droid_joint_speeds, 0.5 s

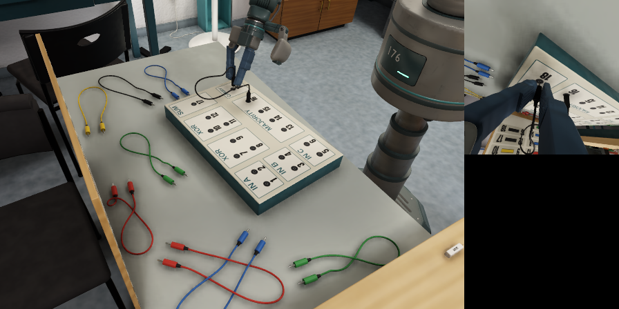R joints 32 61 104 90 32 -151, 579 -185 832, 46 34 -82, -56 83 3, 11. Torso joints 298. Base. Camera 941 641 1402, -28 -66 -70, -93 37 3

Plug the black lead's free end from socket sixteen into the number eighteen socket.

[0.00, 0.03, -0.01, 0.02, 0.00, -0.02, 1.00, 0.000, 0.000, 0.000, 0.000]
